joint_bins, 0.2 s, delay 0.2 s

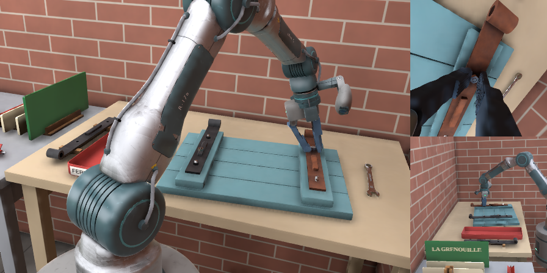R joints 25 32 90 -19 48 154, 582 -327 58, 7 -31 -95, 21 -93 32, 14. Torso joints 29. Base. Camera -460 -280 518, 88 23 -41, 27 -96 4

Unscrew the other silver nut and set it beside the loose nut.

128 128 128 128 128 128 30 128 128 128 128
